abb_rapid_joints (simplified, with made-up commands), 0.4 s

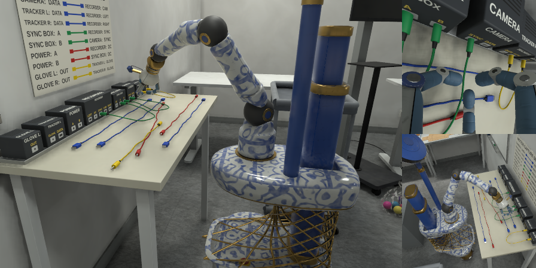R joints -40 31 -71 103 32 29 62, 596 -208 866, 49 -43 -76, -31 -90 31, 22, tips 0 -19 133, 16 9 132, -16 9 133. Torso joints 301. Base. Camera 74 1070 1156, 18 -92 -35, -98 -19 1
MoveAbsJ [-39.5,31.4,-71.3,102.9,31.5,28.8,61.8], v10, fine, tool0;
g_MoveTo 21.8;
Set_thumb [0.0,-19.1,132.7];
Set_index [16.2,9.2,132.3];
Set_middle [-16.5,9.3,132.9];
Set_torso [301.5];
Set_base [0.0,0.0,0.0];

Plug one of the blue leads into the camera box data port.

MoveAbsJ [-38.8,44.2,-78.2,95.8,31.8,39.8,80.0], v150, fine, tool0;
g_MoveTo 22.1;
Set_thumb [0.0,-19.1,132.8];
Set_index [15.5,9.1,132.8];
Set_middle [-17.1,9.9,132.9];
Set_base [0.1,0.0,0.0];
